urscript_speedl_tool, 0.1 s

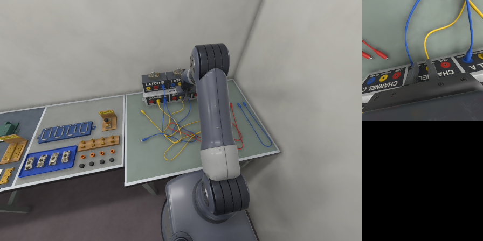R 23 685 662, -7 97 25, -97 0 -26, 24. Base. Camera 753, 0 82 57, 100 0 0

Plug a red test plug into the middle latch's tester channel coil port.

speedl(in_tool([0.087, -0.215, 0.004, -0.20, -0.02, -0.61]), a=5)
rq_move(197)
set_base([0.000, 0.000, 0.00])
